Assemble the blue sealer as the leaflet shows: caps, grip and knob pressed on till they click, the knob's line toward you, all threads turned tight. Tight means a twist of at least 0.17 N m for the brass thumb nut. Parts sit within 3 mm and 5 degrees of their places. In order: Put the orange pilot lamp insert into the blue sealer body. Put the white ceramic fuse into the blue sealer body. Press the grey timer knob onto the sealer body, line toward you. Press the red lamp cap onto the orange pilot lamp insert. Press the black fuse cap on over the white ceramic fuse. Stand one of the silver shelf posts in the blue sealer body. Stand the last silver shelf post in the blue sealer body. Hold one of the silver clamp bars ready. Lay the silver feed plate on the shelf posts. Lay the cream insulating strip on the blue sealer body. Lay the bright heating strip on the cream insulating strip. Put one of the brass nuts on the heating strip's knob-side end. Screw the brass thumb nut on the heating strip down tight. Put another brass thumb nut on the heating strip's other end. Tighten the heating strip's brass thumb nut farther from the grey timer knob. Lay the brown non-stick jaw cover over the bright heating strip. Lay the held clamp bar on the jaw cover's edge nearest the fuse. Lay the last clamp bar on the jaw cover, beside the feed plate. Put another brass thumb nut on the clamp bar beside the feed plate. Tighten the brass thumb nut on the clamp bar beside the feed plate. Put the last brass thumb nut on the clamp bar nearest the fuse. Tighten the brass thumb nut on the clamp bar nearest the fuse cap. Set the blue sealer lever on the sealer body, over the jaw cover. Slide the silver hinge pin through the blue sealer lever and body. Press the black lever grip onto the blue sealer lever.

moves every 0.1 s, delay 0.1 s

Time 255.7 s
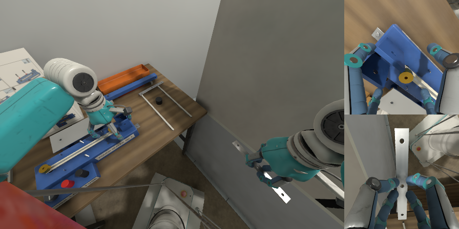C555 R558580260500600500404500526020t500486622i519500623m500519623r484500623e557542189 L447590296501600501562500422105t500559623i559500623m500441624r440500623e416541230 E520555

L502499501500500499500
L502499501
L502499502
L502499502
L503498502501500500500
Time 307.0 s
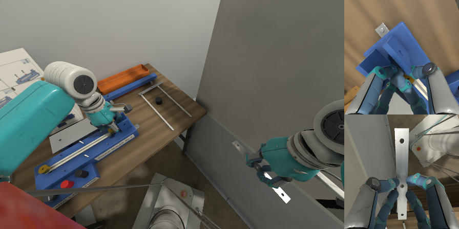C555 R558580260500600500404500526020t500486622i519500623m500519623r484500623e557542189 L446592296501600502569501428006t500511619i505500618m500492621r511500603e416541229 E520555

L493501493499515501500
L493501493498515501500
L492501494498514501500
L491501494499509501500
hold
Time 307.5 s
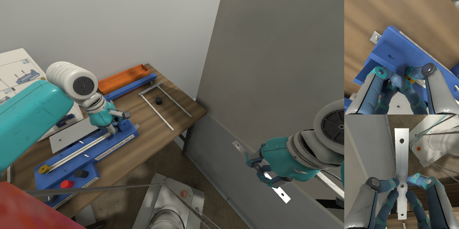C555 R558580260500600500404500526020t500486622i519500623m500519623r484500623e556542189 L447592296502600502551500414004t500510619i504500618m500492620r511500603e412540231 E520555

Lt500481487i473500477m500531473r500500505
Li473500476r501500504
L489500496t500485490i473500477m500529474r500500505
L494499499499500501500t500493495i482500486m500521484r493500510
L499498501500500500500t500507502i501500499m500500497r478500516
L500498501t500517505i517500504m500484503r469500519
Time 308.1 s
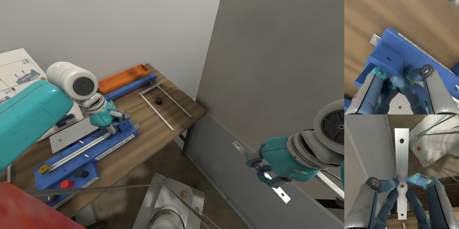C555 R558580260500600500404500526020t500486622i519500623m500519623r484500623e556542189 L447592296502600501549500413000t500506618i505500619m500494620r511500603e412540231 E520555

Lt500518505i517500503m500481503r467500518
Lt500515504m500482504r476500511
L499501500500500500500t500505501i507500501m500489502r478500508
Lm500492502r477500509
Lt500498500r474500509
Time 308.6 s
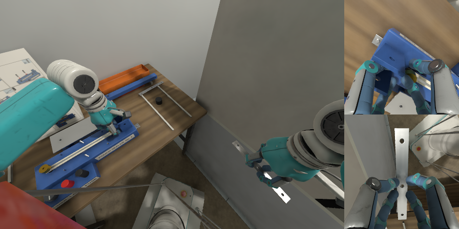C555 R558580260500600500404500526020t500486622i519500623m500519623r484500623e557542189 L448591297503600502549500413034t500525623i523500623m500478622r492500616e412540232 E520555

Lr472500509
L497502499500497501500m500494501r470500509
L493503496499481501500r468500509e507501492
L488505493498468502500m500495501r467500509
L490506492497475502500m500501500r467500508
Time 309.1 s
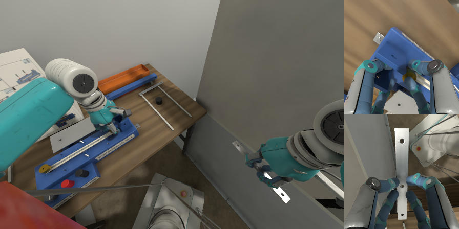C555 R558580260500600500404500526020t500486622i519500623m500519623r484500623e557542189 L447590297502600502564501423038t500523623i524500623m500472624r483500618e416541230 E520555

Lm500504499r466500508
L496506495r464500508
hold
Lt500496500i497500500m500504500r481500508
L496507496t500495500i496500500m500504500r493500505
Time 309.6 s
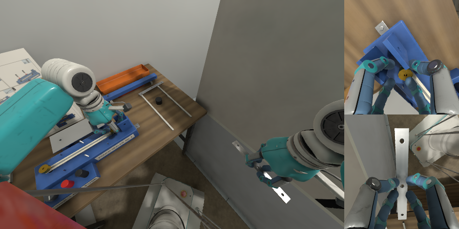C555 R558580260500600500404500526020t500486622i519500623m500519623r484500623e557542189 L446590296500600501575500433033t500523623i523500623m500476623r483500619e417541229 E520555

Lt500495500i496500500m500504500r496500504
L497507497500499500500t500495500i496500500m500505500r496500505
Lt500495500i496500500r496500505
Lt500500499i496500500m500505500
Lt500500499i495500500m500505500
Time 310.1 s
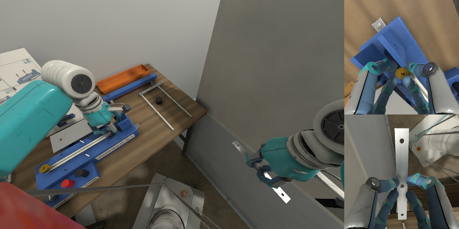C555 R558580260500600500404500526020t500486622i519500623m500519623r484500623e557542190 L445591295500600500575500434022t500518624i517500623m500482623r489500617e417541229 E520555

Li495500500m500505500r495500506
Li495500500m500505500
Li500500499m500500499
Lm500500499r495500505
Li500500499r496500505
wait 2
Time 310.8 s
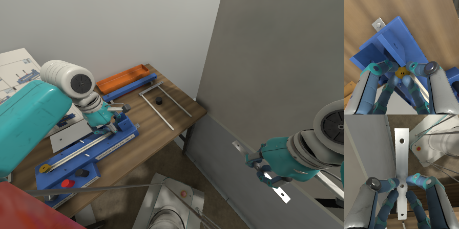C555 R558580260500600500404500526020t500486622i519500623m500519623r484500623e557542190 L445591295500600500575500434021t500518623i517500623m500484623r490500618e417541229 E520555

L501506501500501499500
L501506501500506499500r491500505
L501506501500512499500t500489495i484500492m500516492r505500499
L501506501500515500500t500479488i471500480m500529480r518500490
L500506501500515500500t500474482i464500470m500537470r527500481
L499505500500515500500i468500474m500535472r521500484
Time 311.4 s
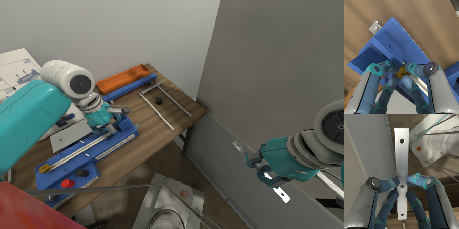C555 R558580260500600500404500526020t500486622i519500623m500519623r484500623e557542189 L445591296500600500563500422017t500516622i511500620m500486622r499500614e414541230 E520555

L497504497500514500500t500474482i473500480m500532475r513500490
L497503497500509500500
L496503497499504500500i472500476m500530476
hold
hold
